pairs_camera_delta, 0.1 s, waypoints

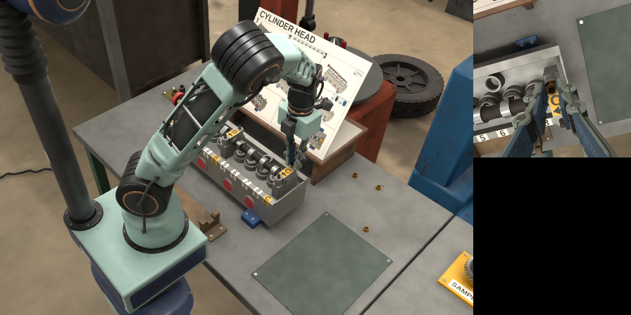R 156 9 1266, 0 70 71, 67 52 -52, 15. Base. Camera 1120, 0 -70 -71

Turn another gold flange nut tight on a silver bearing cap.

position x=+0 y=+0 z=+1 rotation rx=+0.1 ry=+0.6 rz=+0.6 grip=-15 | base forward=+0 left=+0 turn_left=+0.0
